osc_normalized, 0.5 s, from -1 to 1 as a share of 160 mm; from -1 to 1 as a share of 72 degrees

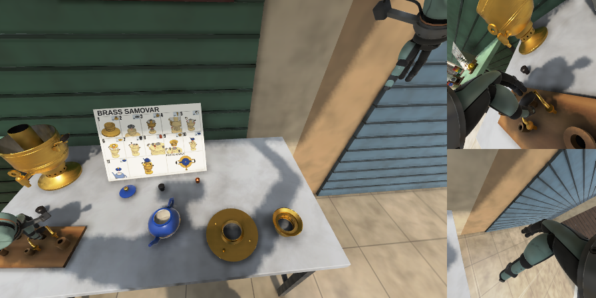R 520 -440 480, 1 0 -100, 50 -87 1, 81, tips 13 -10 103, 18 89 104, 3 90 105. L 460 541 52, 5 0 -100, -67 -74 -3, 33, tips 13 -16 105, 20 -62 105, 6 -62 106. Base. Camera 162 -9 630, 74 -9 -67, -10 -99 2

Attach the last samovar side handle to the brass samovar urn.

[0.000, 0.000, 0.000, 0.000, 0.000, 0.000, -1.00, 0.000, 0.000, 0.000, 0.000, 0.000, 0.000, 0.000, 0.000, 0.000, 0.005, 0.000, 0.000, -0.077, 0.099, -0.007, 0.18, 0.000, 0.000, 0.000, 0.000, 0.000, 0.000, 0.000, 0.000, 0.000, 0.000, 0.000, 0.000]
